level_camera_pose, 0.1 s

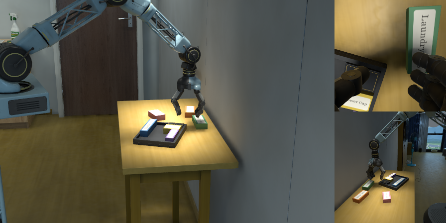R 101 694 2116, -1 100 -1, 100 1 1, 65, tips 0 -45 176, 30 43 179, 0 43 178, -30 43 179. Camera 780, 0 31 95, 100 0 0
R525673779499600499600501501065t500500500i500500500m500500500r500500500

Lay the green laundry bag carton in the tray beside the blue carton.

R535674783500600500600500507066
